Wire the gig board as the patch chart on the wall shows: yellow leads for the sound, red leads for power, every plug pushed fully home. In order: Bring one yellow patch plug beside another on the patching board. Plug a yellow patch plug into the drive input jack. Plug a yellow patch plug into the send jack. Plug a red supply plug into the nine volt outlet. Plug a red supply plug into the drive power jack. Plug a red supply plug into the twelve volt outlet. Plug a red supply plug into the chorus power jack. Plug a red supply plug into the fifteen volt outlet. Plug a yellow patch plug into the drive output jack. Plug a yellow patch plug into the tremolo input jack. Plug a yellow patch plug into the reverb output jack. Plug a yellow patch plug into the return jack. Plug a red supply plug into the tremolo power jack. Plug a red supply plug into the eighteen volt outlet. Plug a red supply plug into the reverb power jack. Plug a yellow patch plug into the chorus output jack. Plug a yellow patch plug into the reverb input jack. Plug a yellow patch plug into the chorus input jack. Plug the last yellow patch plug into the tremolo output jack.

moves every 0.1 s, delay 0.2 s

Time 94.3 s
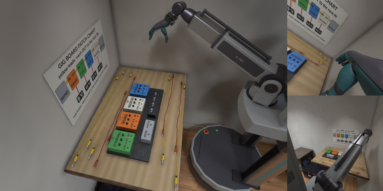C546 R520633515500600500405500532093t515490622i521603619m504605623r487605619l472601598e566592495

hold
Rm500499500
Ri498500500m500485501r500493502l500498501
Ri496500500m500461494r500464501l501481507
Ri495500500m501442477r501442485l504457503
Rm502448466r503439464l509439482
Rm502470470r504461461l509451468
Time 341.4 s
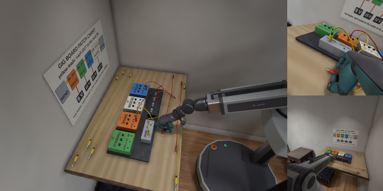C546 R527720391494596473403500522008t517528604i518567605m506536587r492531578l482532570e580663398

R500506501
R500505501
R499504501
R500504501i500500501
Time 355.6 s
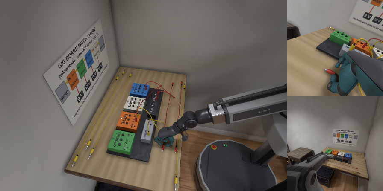C546 R525719368493596471402500522008t517528604i518567606m506536587r492531578l482532570e579662380

R498501500497496500500
R498503500497495500500
R499506500
R500507499
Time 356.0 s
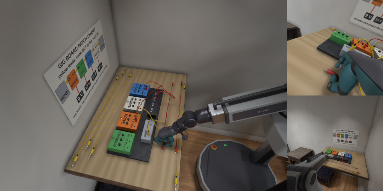C546 R525719368494595469402500518008t517528604i518567606m506536587r492531578l482532570e578663382

R500507499
R500506500
R499505501
R499505501
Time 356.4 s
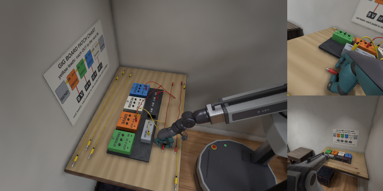C546 R525722367495595468401500516008t517528604i518567606m506536587r492531578l482532570e578665382

Ri499500500
R500504501
Rt500505499i500495499m500500498r500500498l501500499
Rt501509497i501491497m500498496r500499496l501499496
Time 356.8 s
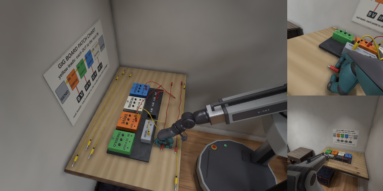C546 R524722367495595468401500516008t517528604i518567604m506536587r492531578l482532570e577666382

R500503501t501513495i502488495m500498496
Ri502490496m500498496r500499496l502499496
R499501501t500505499i501496499m500498496r500499496l502500496
R499502501t499500502i499502502m500499496r500499496
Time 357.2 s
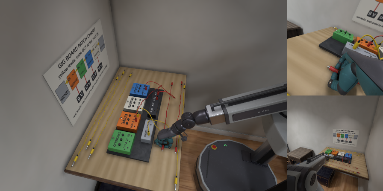C546 R525723367495595468401500516000t518536601i519559601m506534583r492530575l482531566e578666382

R499503501t499496502i498505503m500499496r500499496l501499496
Rt499499501i499502501r500500497l500500499
Rt500503499i501497499m500500499l500500501
Rt500508498i501493497m500500498r500500497l500501500
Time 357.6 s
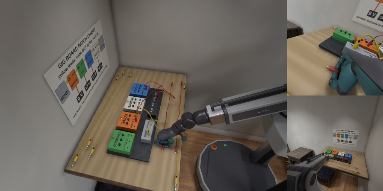C546 R525723367495595468401500516000t518536601i519559602m506533578r492529571l484531562e577666382

Rt500509497m500500496r500499496l500500498
Rt500510497i501490496m500499496l500500497
Rt500510496m500499496r500499496l500500497
Ri502490495m500500496r500500496
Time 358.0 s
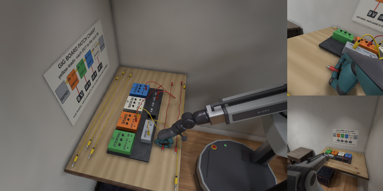C546 R525723367495595468401500516000t519537601i519559602m507533575r492529568l483531560e577666382

hold
hold
R499498500
R499491499
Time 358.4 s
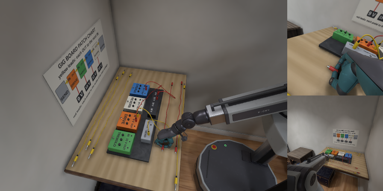C546 R525723367495595468401500516000t519538602i519558602m507533571r492528565l483531557e577666382

R499481497499501501500t500509495i501492496m500500499r500500498l501500500
R500472496499501500500t501505497i501496498l501500499
R499461495499501498500t501504498i501497499
R499452494499501497500t501505497i501496498
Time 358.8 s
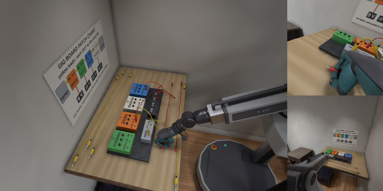C546 R524718366494594468401500517000t518538603i519558603m507533570r492528565l483531557e578660381

R499448495499501496500t500506496i501494497l500500501
R500447497498501495500t501507496i501493496
R500446499496501495500t501508495i501492495
R500446499495501495500t501510494i501491494
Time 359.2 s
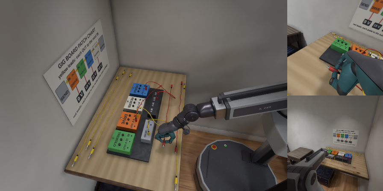C546 R524697363498594467402505519000t518538603i519559603m507533570r492528564l483531556e577641379

R500446500495501495500t501511493i502490494
R500447501495502494500
R500447503495502494500t501512493i502490494
R500447504495502494500
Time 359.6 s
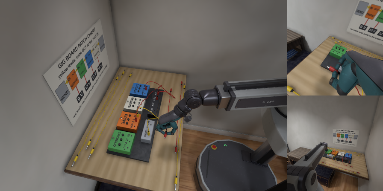C546 R525674362504592461403513520000t518538603i519558603m507533570r492528564l483531556e575622380

R500448505495502493500
R501450506496503493500
R501459506497502494500
R500469505497502495500
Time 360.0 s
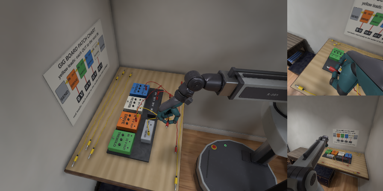C546 R526652363511589455405523523000t517538603i519558603m507533570r492528564l483531556e572604383

R499483504
hold
Rt502509494i501493497
Rt501506496i500496499l501500500
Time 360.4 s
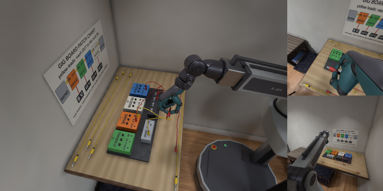C546 R526641365514587452407529525000t517538603i519558603m507533570r492528564l483531556e570596384

R500498501
R500490501499500499500
R499479502498501497500i501495497
R499467503497502495500
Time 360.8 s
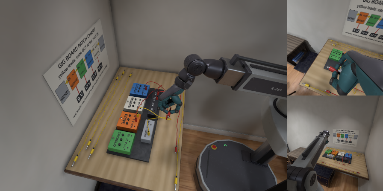C546 R526640365515587452407529524000t518538603i519559604m507533570r492528564l483531556e570595384

R499458504496502494500
R500452504496502494500i501494497
R500449505496503494500t501508496i501493497
R501448507496503494500t502509495i502492496
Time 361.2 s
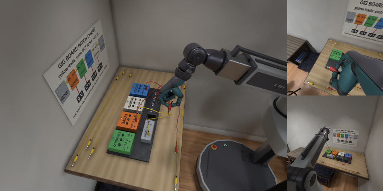C546 R526626365519583448410536525000t518538603i519559604m507533570r492528564l483531556e566581387

R501448508497502494500t502510494i502491495
R501448507497502495500t502512493i502490494
R500449505497502495500t501513492i501489493
R500452503497502495500
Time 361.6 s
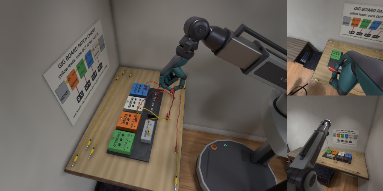C546 R527603367523579444415545527000t518538603i520558604m507533570r492528564l483531556e563561390

R499457502497502496500
R500465502i502490494
R500475502498501498500
R500486501t502511493i502492495
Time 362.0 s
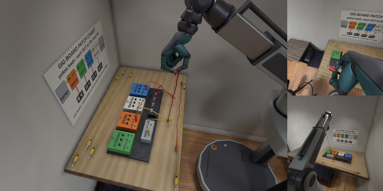C546 R527584368526576440418550529000t518538604i519558603m507533570r492528564l483531556e560545391

Rt501507495i501495497
Rt501506496i500496498
R499500502i500496498
hold
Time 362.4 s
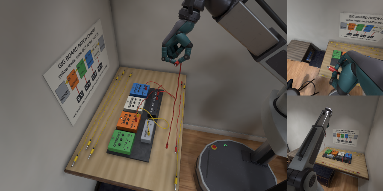C546 R527579368526575439419552528000t518538604i519558604m507533570r492528564l483531556e559542391

hold
R499500502
hold
R499500502
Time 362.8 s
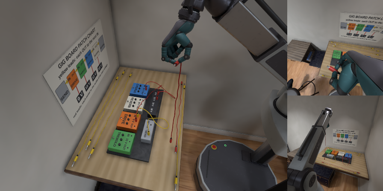C546 R527579368526575439419552528000t518538603i519559604m507533570r492528564l483531556e559542391

hold
hold
hold
hold
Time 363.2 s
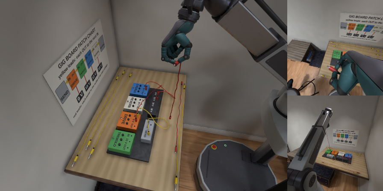C546 R527579368526575439419552528000t518538603i519559604m507533570r492528564l483531556e559542391

hold
hold
hold
hold
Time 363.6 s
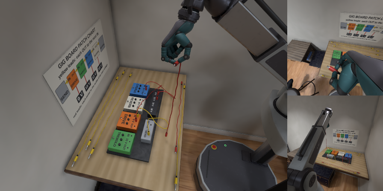C546 R527579368526575439419552528000t518538603i519559604m507533570r492528564l483531556e559542391

hold
hold
hold
hold
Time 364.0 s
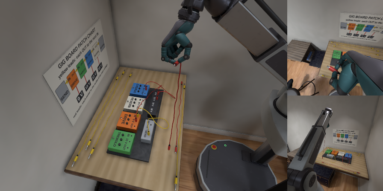C546 R527579368526575439419552528000t518538603i519559604m507533570r492528564l483531556e559542391

hold
hold
hold
hold
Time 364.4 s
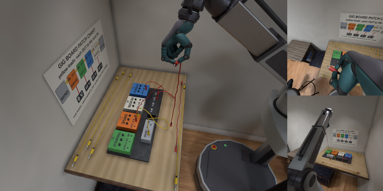C546 R527579368526575439419552528000t518538603i519559604m507533570r492528564l483531556e559542391

hold
hold
hold
hold
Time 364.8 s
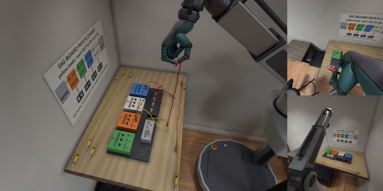C546 R527579368526575439419552528000t518538603i519559604m507533570r492528564l483531556e559542391

hold
hold
hold
hold
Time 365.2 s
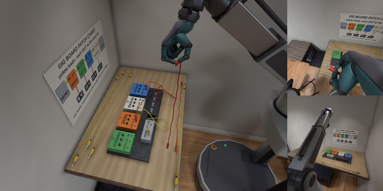C546 R527579368526575439419552528000t518538603i519559604m507533570r492528564l483531556e559542391

hold
hold
hold
hold
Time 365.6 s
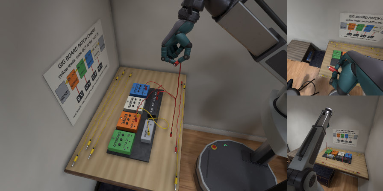C546 R527579368526575439419552528000t518538603i519559604m507533570r492528564l483531556e559542391

hold
hold
hold
hold
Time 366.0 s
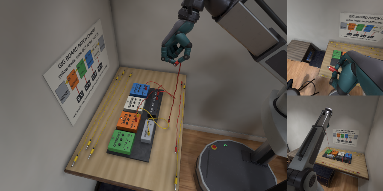C546 R527579368526575439419552528000t518538603i519559604m507533570r492528564l483531556e559542391

hold
hold
hold
hold
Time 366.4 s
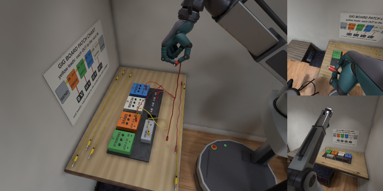C546 R527579368526575439419552528000t518538603i519559604m507533570r492528564l483531556e559542391

hold
hold
hold
hold
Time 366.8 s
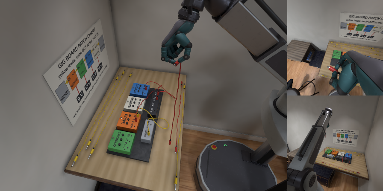C546 R527579368526575439419552528000t518538603i519559604m507533570r492528564l483531556e559542391

hold
hold
hold
hold
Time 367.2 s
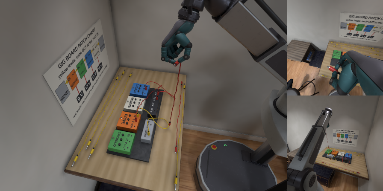C546 R527579368526575439419552528000t518538603i519559604m507533570r492528564l483531556e559542391

hold
hold
hold
hold
